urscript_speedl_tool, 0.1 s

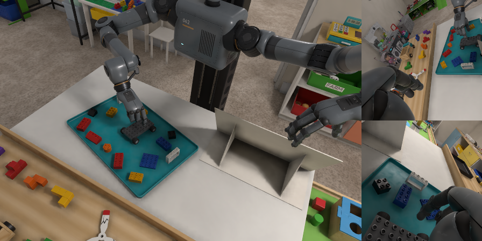R -122 755 712, 2 100 -1, 62 -2 -79, 45, tips 17 4 125, 27 86 126, 6 44 73, -13 40 66. L 371 446 405, 0 100 0, 100 0 4, 96, tips 17 13 122, 29 -106 123, 6 -107 125, -18 -107 121. Base. Camera 1607, 6 72 69, 100 -8 0

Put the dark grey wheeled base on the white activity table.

speedl(in_tool([0.000, 0.000, 0.000, 0.00, 0.00, 0.00]), a=5) # right
rq_move(132) # right
set_thumb([-0.001, 0.054, 0.015]) # right
set_index([-0.013, -0.084, 0.002]) # right
set_middle([0.000, 0.000, 0.000]) # right
set_ring([0.000, 0.000, 0.000]) # right
speedl(in_tool([0.000, 0.000, 0.000, 0.00, 0.00, 0.00]), a=5) # left
rq_move(0) # left
set_thumb([0.000, 0.000, 0.000]) # left
set_index([0.000, 0.000, 0.000]) # left
set_middle([0.000, 0.000, 0.000]) # left
set_ring([0.000, 0.000, 0.000]) # left
set_base([0.000, 0.000, 0.00])
